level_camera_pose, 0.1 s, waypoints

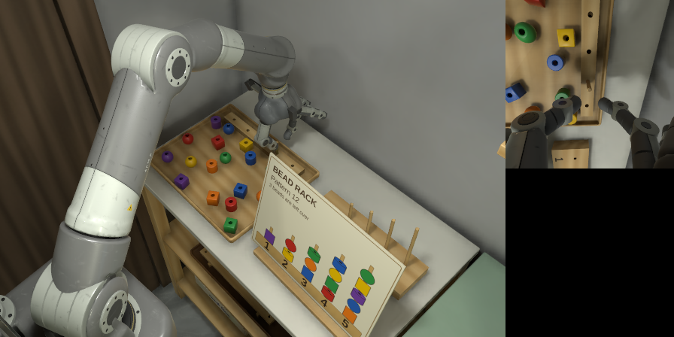R 25 1022 950, 7 100 5, 75 -8 65, 25, tips 0 -25 176, 30 124 157, 0 23 178, -30 125 157. Base. Camera 1116, -4 77 64, 100 5 0
R506755488507600505575492565025t500500500i500500500m500500500r500500500 B500500500

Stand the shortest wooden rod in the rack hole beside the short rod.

R504756491506600505574492566026t500500501i500500501r500499501 B501500500
